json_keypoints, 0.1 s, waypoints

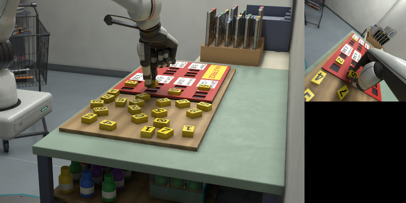R 594 76 926, 0 3 -100, 5 100 3, 11, tips 21 43 176, 22 88 178, 9 63 92, -15 59 82, -31 59 74. Base. Camera 949 -1244 1319, -24 91 -33, 96 26 2
{"arm": {"points": [593.0, 72.2, 1045.8, 592.8, 60.4, 925.3, 594.4, 91.8, 926.3], "thumb": [20.8, 43.0, 176.1], "index": [22.1, 88.2, 178.1], "middle": [9.2, 63.2, 91.7], "ring": [-14.5, 59.3, 82.0], "little": [-30.9, 58.7, 74.3]}, "base": [0.0, 0.0, 0.000]}

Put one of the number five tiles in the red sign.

{"arm": {"points": [591.3, 72.5, 1039.8, 592.6, 66.8, 919.5, 592.5, 86.8, 920.3], "thumb": [19.8, 49.0, 175.1], "index": [22.6, 82.8, 176.8], "middle": [8.7, 62.9, 91.9], "ring": [-14.8, 59.7, 82.0], "little": [-30.3, 58.7, 74.1]}, "base": [0.4, 0.1, 0.000]}
